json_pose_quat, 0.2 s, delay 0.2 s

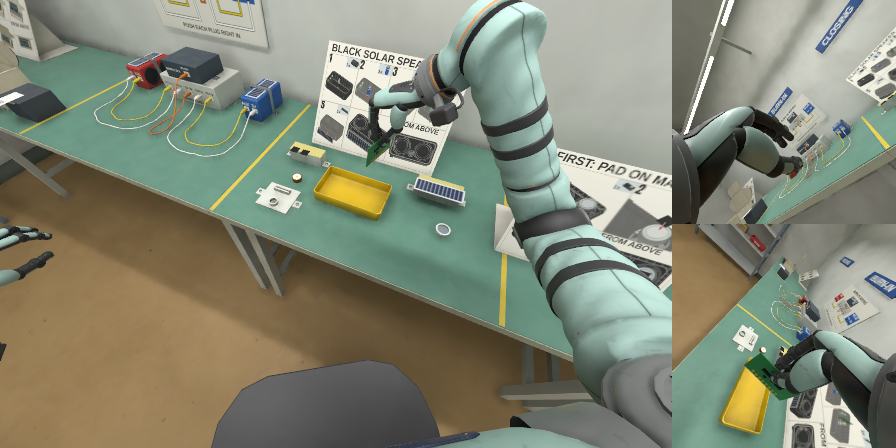R 506 -147 279, 5 4 -100, 72 69 7, 0, tips 13 33 104, 18 42 105, 2 41 104. L 427 454 170, 78 -25 -57, -55 18 -82, 23, tips 13 -21 105, 20 -57 106, 6 -57 106. Base. Head -8 47. Camera 141 -8 552, 57 -10 -81, -15 -99 2
{"right": {"position": [0.506, -0.147, 0.279], "rotation": [0.016, 0.395, 0.918, 0.030], "gripper": 0.000, "thumb": [0.013, 0.033, 0.104], "index": [0.018, 0.042, 0.105], "middle": [0.002, 0.041, 0.104]}, "left": {"position": [0.427, 0.454, 0.170], "rotation": [0.271, -0.521, 0.718, -0.374], "gripper": 0.023, "thumb": [0.013, -0.021, 0.105], "index": [0.020, -0.057, 0.106], "middle": [0.006, -0.057, 0.106]}, "base": [0.000, 0.000, 0.000], "head": [-0.147, 0.818]}

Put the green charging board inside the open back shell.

{"right": {"position": [0.504, -0.148, 0.279], "rotation": [0.016, 0.395, 0.918, 0.031], "thumb": [0.016, 0.057, 0.092], "index": [0.016, 0.027, 0.097], "middle": [0.004, 0.033, 0.100]}, "left": {"position": [0.426, 0.453, 0.171]}, "base": [-0.046, -0.089, -0.017]}
